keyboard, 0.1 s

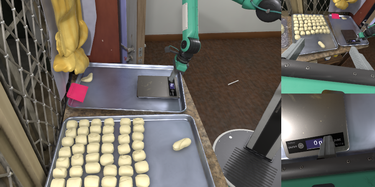R 178 717 964, -34 94 1, 2 0 100, 0. L 482 361 470, -86 40 31, 33 -3 94, 110. Camera 764, 1 65 76, 100 -2 0

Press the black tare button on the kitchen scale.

R> f5
